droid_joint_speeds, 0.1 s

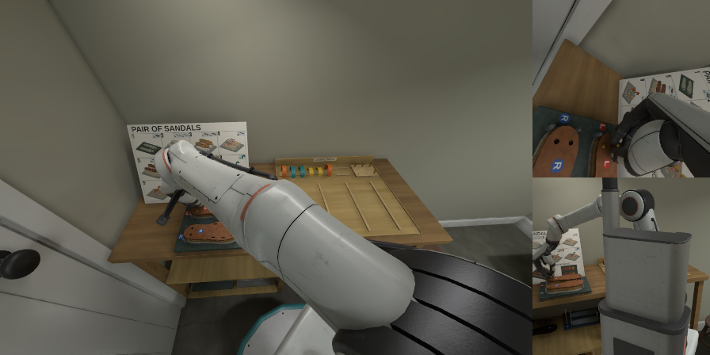R joints -88 15 95 -16 42 -34, 104 648 873, 31 -1 -95, -29 95 -11, 0, tips 21 57 176, 34 79 178, 9 75 177, -14 59 83, -30 58 75. Torso joints 321. Base. Head 43 46. Camera -2 213 1388, 51 47 -72, 68 -73 0

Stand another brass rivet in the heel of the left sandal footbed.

[0.00, 0.00, 0.00, 0.00, 0.00, 0.00, 0.93, 0.000, -0.037, 0.005, 0.004, 0.018, 0.002, 0.003, 0.028, 0.001, 0.000, -0.005, 0.031, 0.000, 0.000, 0.000, 0.000, 0.000, 0.000, 0.00, 0.00, 0.00]
